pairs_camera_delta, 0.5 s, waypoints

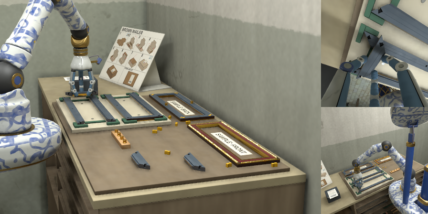R -324 -67 2209, 0 97 24, 21 23 -95, 40, tips 0 -28 153, 24 14 152, -25 14 152. Base. Camera 554, 0 -97 -25

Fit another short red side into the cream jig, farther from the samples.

position x=-19 y=-5 z=+31 rotation rx=+0.6 ry=-4.8 rz=-1.1 grip=-15 thumb thumb_x=+0 thumb_y=+8 thumb_z=-2 index index_x=-2 index_y=-6 index_z=-1 middle middle_x=+2 middle_y=-6 middle_z=-1 | base forward=+0 left=+0 turn_left=+0.0
